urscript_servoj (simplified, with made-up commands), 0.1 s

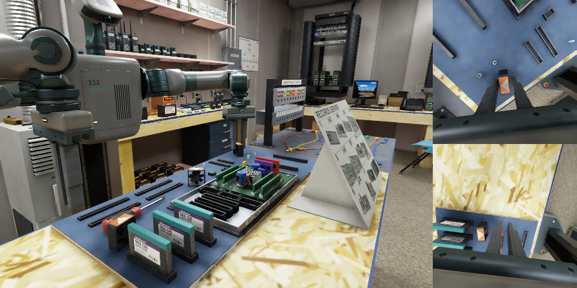R joints 87 58 -76 120 -86 101 -30, 508 -305 108, 0 0 -100, -100 -5 0, 13. L joints 103 79 -104 135 91 -88 -152, 405 395 54, 0 0 -100, -47 -88 0, 33. Torso joints 634. Camera 993 -475 325, -61 75 -24, 78 63 0
right: servoj([1.5165, 1.0073, -1.3258, 2.1013, -1.4942, 1.7544, -0.5238])
right: rq_move(228)
left: servoj([1.7933, 1.3710, -1.8069, 2.3489, 1.5829, -1.5285, -2.6576])
left: rq_move(188)
set_torso([0.634])

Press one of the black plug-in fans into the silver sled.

left: servoj([1.7929, 1.3766, -1.8055, 2.3440, 1.5896, -1.5238, -2.6681])
left: rq_move(254)
